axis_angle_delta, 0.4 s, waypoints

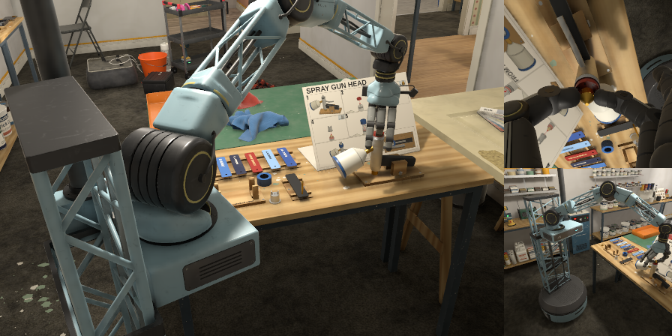R 872 298 974, -1 1 -100, -69 -72 0, 16, tips 0 -22 158, 30 94 176, 0 17 160, -30 94 176. Base. Camera -149 -696 1628, 42 76 -49, 87 -50 -4

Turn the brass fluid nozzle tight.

position: 0.0 0.0 0.0; rotation: 0.01 -0.01 1.00 35.0; gripper: 2.6; thumb: 0.0 -0.5 0.0; index: 0.0 0.2 -0.1; middle: 0.0 0.5 0.0; ring: 0.0 0.2 -0.1
base: 0.0 0.0 0.0
